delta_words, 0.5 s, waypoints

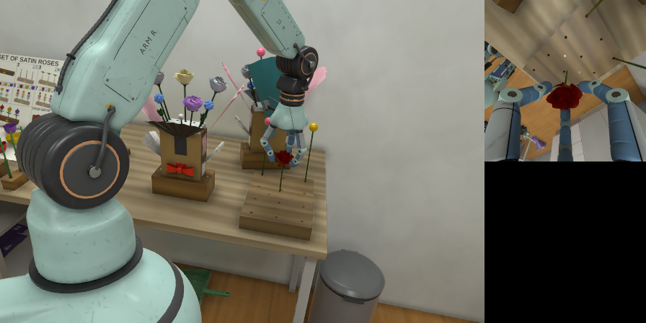R 140 427 832, 1 100 0, 99 -1 12, 48, tips 0 -32 146, 28 16 147, -28 16 147. Base. Camera 570, 3 47 88, 100 -7 0

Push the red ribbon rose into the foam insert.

R left 23 up 110 away 34 ccw 19 tipright 1 close 3t500501500i498499499m501500500
